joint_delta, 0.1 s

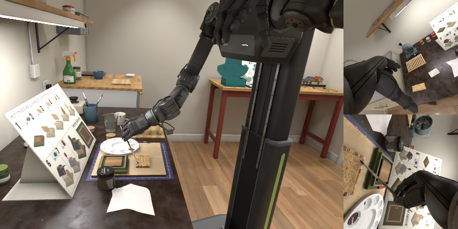R joints 13 17 -56 89 -38 -67 22, 483 -115 105, 37 -64 -67, 87 50 0, 2, tips 13 32 105, 20 47 105, 6 46 106, -8 34 53, -18 34 48. L joints -58 81 78 131 79 -77 33, 399 375 486, 0 0 -100, -100 0 0, 81, tips 13 10 103, 18 -89 104, 3 -90 105, -11 -90 102, -24 -88 86. Torso joints 886. Base. Camera 667 704 478, -39 -87 -31, -92 39 7

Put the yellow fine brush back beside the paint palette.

R494515504521506496494498t500503499i500499500m500498499r500500501l500500500 B500500500
